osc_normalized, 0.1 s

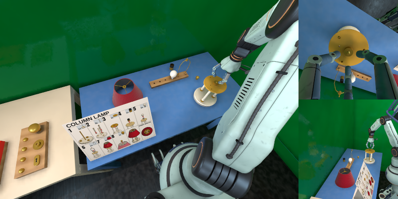R 341 -365 235, 0 -1 -100, 2 100 -1, 46, tips 0 -31 146, 27 16 147, -27 15 147. Base. Head -18 61. Camera 34 190 793, 47 -15 -87, -31 -95 0

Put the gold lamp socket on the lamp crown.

[0.000, 0.000, 0.000, 0.000, 0.000, 0.000, 0.34, 0.000, 0.000, 0.000, 0.000, 0.000, 0.000, 0.000, 0.000, 0.000, 0.022, -0.044, 0.002, 0.000, 0.000]
